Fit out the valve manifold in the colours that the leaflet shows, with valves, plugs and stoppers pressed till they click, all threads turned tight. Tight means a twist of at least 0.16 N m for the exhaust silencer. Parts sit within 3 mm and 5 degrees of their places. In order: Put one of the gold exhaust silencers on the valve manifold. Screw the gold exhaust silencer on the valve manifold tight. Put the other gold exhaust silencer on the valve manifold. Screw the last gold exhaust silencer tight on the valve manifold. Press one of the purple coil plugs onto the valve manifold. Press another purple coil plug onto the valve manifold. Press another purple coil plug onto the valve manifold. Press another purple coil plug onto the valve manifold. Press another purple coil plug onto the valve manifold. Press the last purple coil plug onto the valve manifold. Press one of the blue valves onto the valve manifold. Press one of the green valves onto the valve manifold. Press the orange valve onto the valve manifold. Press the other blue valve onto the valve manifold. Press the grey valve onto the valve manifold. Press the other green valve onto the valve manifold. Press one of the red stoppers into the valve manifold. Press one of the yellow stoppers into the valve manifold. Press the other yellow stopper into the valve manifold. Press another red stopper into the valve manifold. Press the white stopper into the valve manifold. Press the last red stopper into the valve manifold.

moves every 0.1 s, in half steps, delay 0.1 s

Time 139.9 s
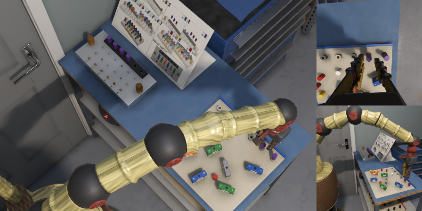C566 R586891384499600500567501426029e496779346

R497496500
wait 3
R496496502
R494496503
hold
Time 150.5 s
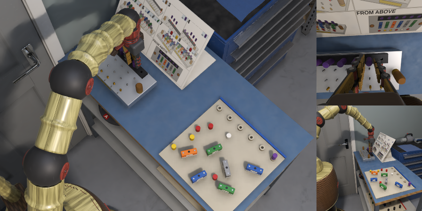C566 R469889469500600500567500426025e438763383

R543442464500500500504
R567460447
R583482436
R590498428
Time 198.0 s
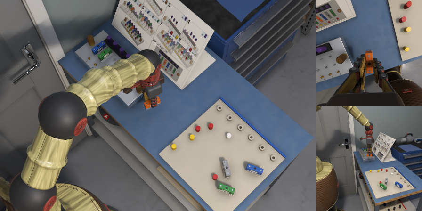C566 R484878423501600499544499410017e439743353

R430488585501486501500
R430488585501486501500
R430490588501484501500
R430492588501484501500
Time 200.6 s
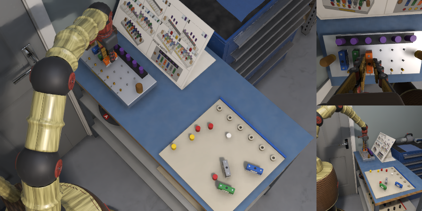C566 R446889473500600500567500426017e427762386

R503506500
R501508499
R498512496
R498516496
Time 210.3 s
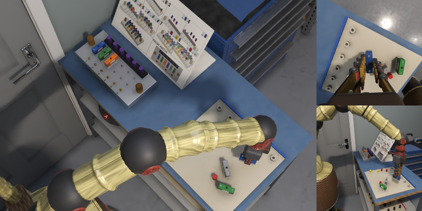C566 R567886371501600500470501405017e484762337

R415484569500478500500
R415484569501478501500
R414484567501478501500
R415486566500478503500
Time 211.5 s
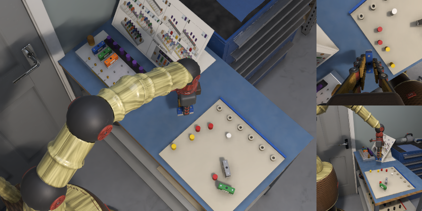C566 R511879417501600500520500402017e452748354

R417488564501478501500
R417488564501478501500
R417488567501478501500
R417488567501480501500
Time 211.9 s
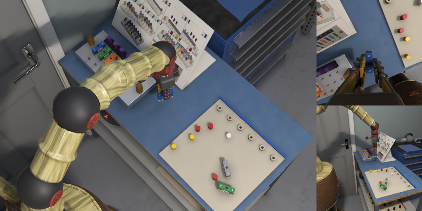C566 R494877432501600500535500406017e444748359

R418490566500480503500
R418490566501478501500
R418488566501478501500
R415490566501478501500
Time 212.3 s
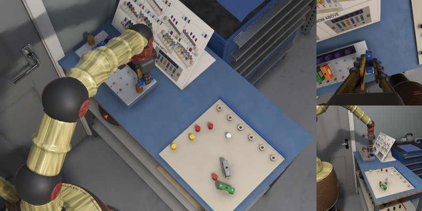C566 R478876445501600500548499412017e439749364

R415490566501478501500
R417496564501478501500
R421504563501480501500
R435524551501484501500
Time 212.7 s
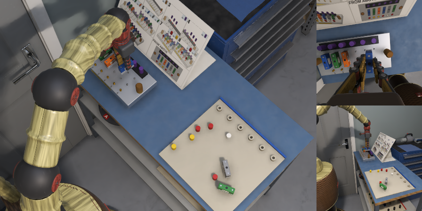C566 R460875459500600499561499421017e432751372

R453542538501488501500
R476550519
R493544504
R501530496503500500500
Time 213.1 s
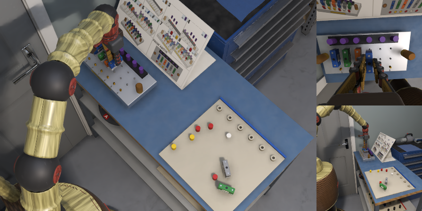C566 R452886467500600499567500426017e429758381

R500516494
hold
hold
hold
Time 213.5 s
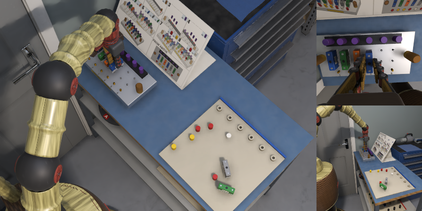C566 R452888467500600500567500426017e429759381

hold
R501496496
hold
R501496496
R501496493
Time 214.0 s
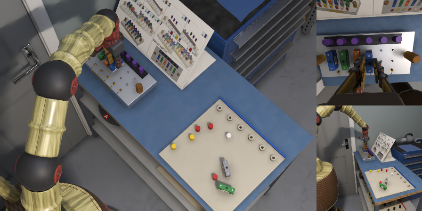C566 R452888466500600500567500426017e429759381

R503496491
hold
hold
hold
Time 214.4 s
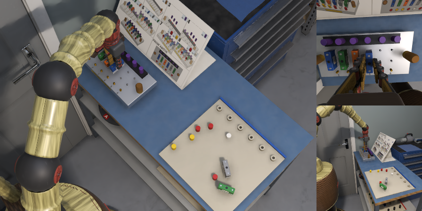C566 R452888466500600500567500426017e429759381

R500500500
R501504499
R503506500
R503508500
R501510499
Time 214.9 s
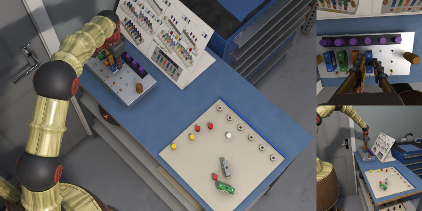C566 R453890466500600500567500426017e430760382

R498510496
R498514496
R500516497
R500522497
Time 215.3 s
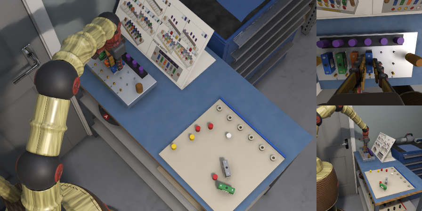C566 R453892466500600500567500426017e430761383

R500528497
hold
hold
R500516494
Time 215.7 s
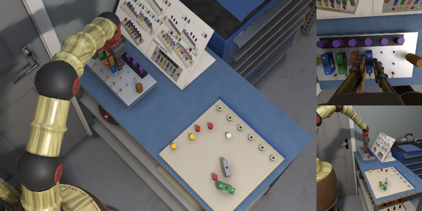C566 R453893466500600500567500426017e430762384

R500506494
R500498494
R500492494
R500490494
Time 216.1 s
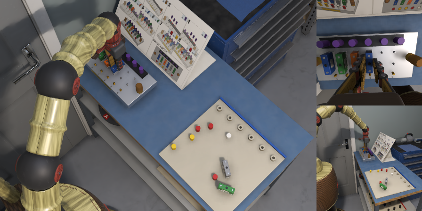C566 R453893466500600500567500426017e430761383

hold
hold
R501490496500498500510
R501490496500498500508
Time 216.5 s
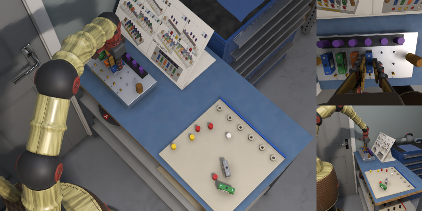C566 R453893466500600500567500426017e430761383

hold
hold
hold
hold
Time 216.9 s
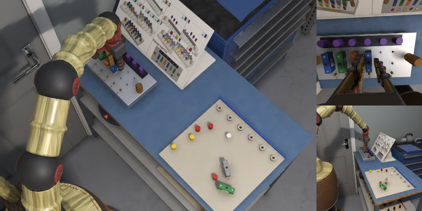C566 R453892466500600500567500426025e430761382

hold
hold
R498496496
hold
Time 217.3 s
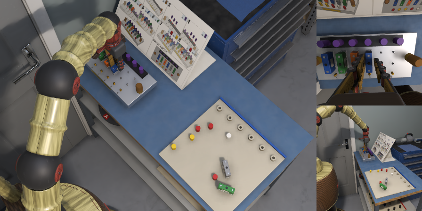C566 R453892466500600500568500426025e430761383

hold
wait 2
R499496499
hold
R499496499
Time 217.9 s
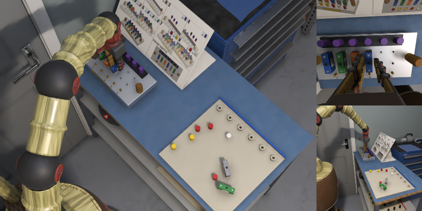C566 R453892466500600500568500426025e430761383

hold
hold
R500476497
R503456494
R518440478500496500500
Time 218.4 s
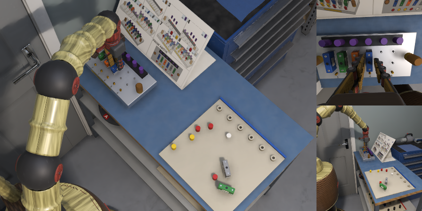C566 R453889467500600500568500426025e430760382

R534444455500492500505
R556460438500484500500
R570480423500478500500
R577498419499476499500
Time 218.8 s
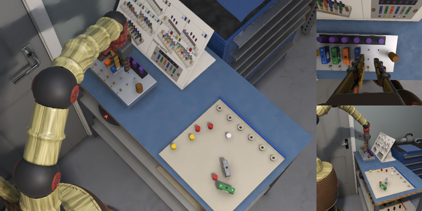C566 R464880455500600501575501434029e433752371

R577502419499478499500
R576504417499478499500
R576504417499476499500
R576504415499476499500
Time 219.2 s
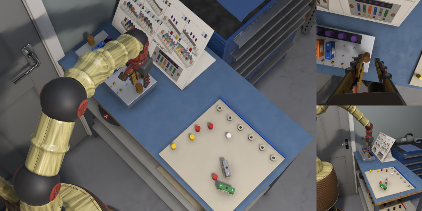C566 R480881438500600501585501448030e439749362

R577504416499476499500
R577506416499476499500
R577506419499476499500
R576508417499478499500
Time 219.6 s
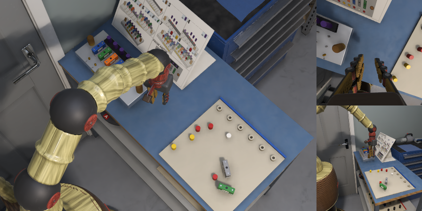C566 R497883421499600501593501464030e446747355

R577508416499478499500
R577506416499476499500
R579506417499476499500
R577508419499476499500
